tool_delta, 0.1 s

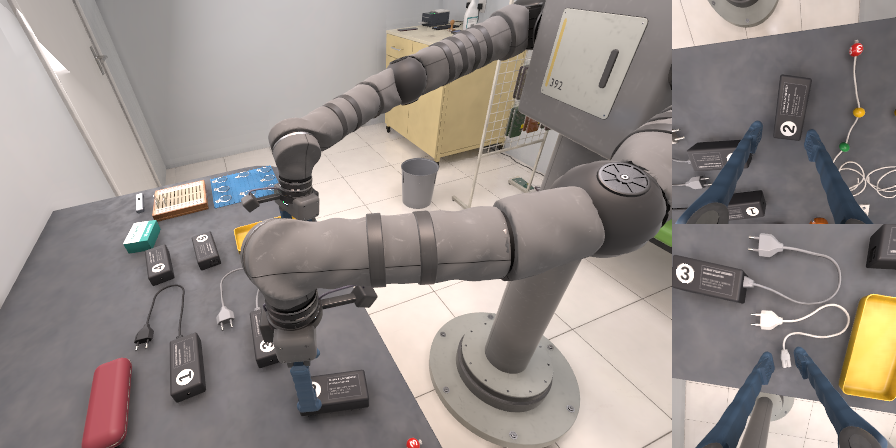R -120 504 545, -11 99 -9, -63 0 78, 32. L -77 500 270, -1 100 0, 6 0 -100, 66. Camera 562, -4 61 79, 100 7 0

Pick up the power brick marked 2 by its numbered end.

R500500500 L497510517500497496500
